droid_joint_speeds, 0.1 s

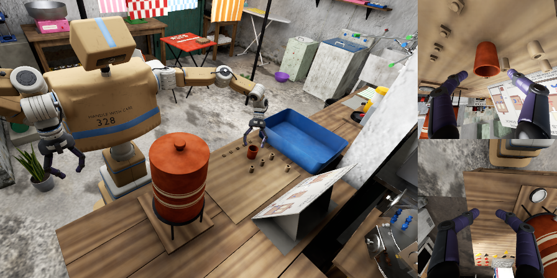R joints 153 38 -114 127 -74 40 86, 311 -254 306, 12 0 -99, 0 100 0, 30, tips 0 -23 146, 0 23 146. L joints 100 70 -125 46 -48 52 -51, 423 596 92, 42 -41 -81, 70 71 0, 75, tips 0 46 146, 0 -45 147. Torso joints 480. Base. Camera 948 -236 907, -56 51 -65, 62 78 9

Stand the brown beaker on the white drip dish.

[0.00, 0.00, 0.00, 0.00, 0.00, 0.00, 0.00, 0.76, 0.000, 0.000, 0.000, 0.000, 0.000, 0.000, -0.36, -0.07, 0.17, -0.05, 0.29, -0.01, 0.16, 0.40, 0.000, 0.000, 0.000, 0.000, 0.000, 0.000, 0.000, 0.000, 0.000, 0.00]
